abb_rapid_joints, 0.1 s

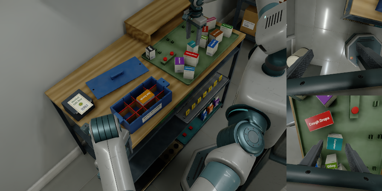R joints 102 76 -104 122 -88 87 -19, 461 -433 108, -1 1 -100, 90 -44 -1, 65. L joints 118 82 -90 126 -70 109 -128, 390 448 272, 0 0 -100, 9 -100 0, 128. Torso joints 651. Base. Camera 116 669 1087, 34 -51 -79, -88 -47 -8
T_ROB_R: MoveAbsJ [102.4,76.5,-104.2,121.7,-88.0,86.7,-19.0], vmax, fine, tool0;
T_ROB_R: g_MoveTo 65.5;
T_ROB_L: MoveAbsJ [117.9,81.8,-90.5,125.8,-70.2,109.2,-127.7], vmax, fine, tool0;
T_ROB_L: g_MoveTo 128.0;
Set_torso [651.1];
Set_base [0.0,0.0,0.0];

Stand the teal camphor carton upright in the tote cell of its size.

T_ROB_R: MoveAbsJ [103.3,77.0,-107.1,121.6,-89.4,85.1,-21.1], vmax, fine, tool0;
T_ROB_L: MoveAbsJ [117.9,81.7,-90.5,125.8,-70.3,109.2,-127.7], vmax, fine, tool0;
Set_base [0.1,0.1,0.0];
